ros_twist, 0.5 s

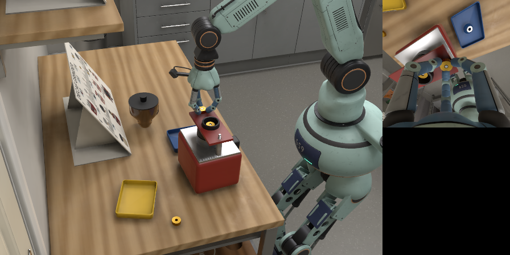R 424 -81 217, 0 -1 -100, -87 -49 1, 21, tips 0 -18 146, 15 10 146, -16 8 146. Base. Camera 895 928 1002, -31 -73 -61, -92 38 2

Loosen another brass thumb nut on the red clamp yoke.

twist: {linear: {x: 0.001, y: 0.000, z: 0.001}, angular: {x: 0.00, y: 0.02, z: 2.26}}
gripper: {position: 0.005}
thumb: {thumb_x: 0.000, thumb_y: 0.006, thumb_z: -0.005}
index: {index_x: -0.005, index_y: -0.007, index_z: -0.005}
middle: {middle_x: 0.011, middle_y: -0.005, middle_z: -0.006}
cmd_vel: {linear: {x: 0.000, y: 0.000}, angular: {z: 0.000}}
